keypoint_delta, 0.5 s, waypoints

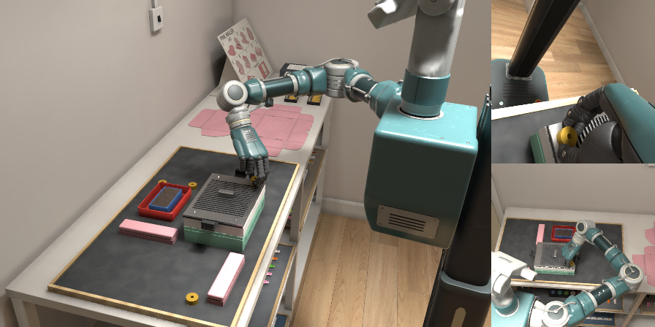R 36 630 1085, 0 100 1, 49 1 -87, 18, tips 15 30 124, 24 63 126, 6 62 125, -10 43 56, -22 42 51. Base. Camera 743, 1 48 88, 100 -2 0

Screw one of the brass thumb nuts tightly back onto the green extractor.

R501498499532501483469500512t502516495i498491497m500493497r500500500l501499501 B500500500
